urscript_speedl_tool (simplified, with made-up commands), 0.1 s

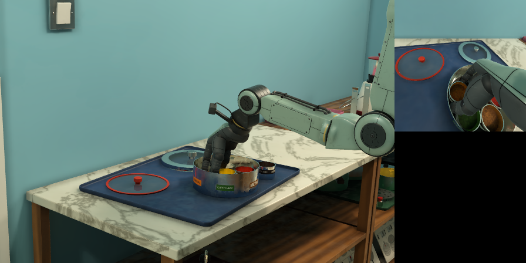R 44 518 1570, -30 93 -23, -21 17 96, 39, tips 19 17 149, 19 95 150, 8 54 76, -14 52 67. Base. Camera 566, 1 24 97, 100 -3 0

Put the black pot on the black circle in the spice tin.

speedl(in_tool([0.026, -0.016, -0.129, -0.02, 0.01, 0.04]), a=5)
rq_move(172)
set_thumb([0.000, 0.013, 0.000])
set_index([0.000, 0.000, 0.000])
set_middle([0.000, 0.008, 0.016])
set_ring([0.000, -0.003, 0.025])
set_base([0.000, 0.000, 0.00])
